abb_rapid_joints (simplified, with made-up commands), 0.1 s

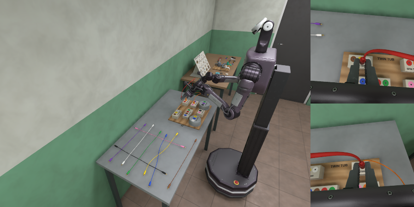R joints 5 21 -33 109 16 -64 24, 558 -129 239, 71 0 -70, 0 -100 0, 11. L joints 6 9 -26 106 24 -70 4, 566 127 243, 63 1 -77, 0 -100 -1, 11. Torso joints 910. Base. Camera 54 1401 1095, 45 -70 -56, -86 -52 -4
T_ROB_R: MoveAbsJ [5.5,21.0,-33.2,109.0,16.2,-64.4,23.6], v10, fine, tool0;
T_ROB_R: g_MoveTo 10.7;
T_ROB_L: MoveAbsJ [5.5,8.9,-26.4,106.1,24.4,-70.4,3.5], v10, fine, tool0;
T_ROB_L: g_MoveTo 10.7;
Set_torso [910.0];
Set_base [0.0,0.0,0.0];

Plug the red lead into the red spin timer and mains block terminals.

T_ROB_R: MoveAbsJ [11.2,14.9,-34.2,99.7,14.2,-65.2,23.4], v400, fine, tool0;
T_ROB_R: g_MoveTo 0.0;
T_ROB_L: MoveAbsJ [13.9,5.4,-28.3,98.6,24.9,-77.1,4.2], v400, fine, tool0;
T_ROB_L: g_MoveTo 0.0;
Set_base [0.1,0.1,0.0];
